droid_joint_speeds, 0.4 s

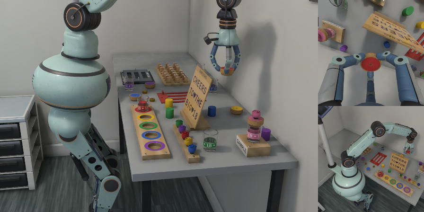R joints 35 41 70 5 62 -120, 496 -356 229, 1 -1 -100, 13 99 -1, 40, tips 0 -23 144, 20 10 144, -33 18 147. Torso joints 290. Base. Camera 41 -1601 594, 15 92 -37, 99 -16 1

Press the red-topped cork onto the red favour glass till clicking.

[-0.05, -0.62, 0.99, 0.02, -0.37, 0.29, 0.82, -0.003, -0.003, 0.005, 0.001, 0.002, 0.000, 0.001, 0.000, -0.004, 0.000, 0.000, 0.000, 0.000]
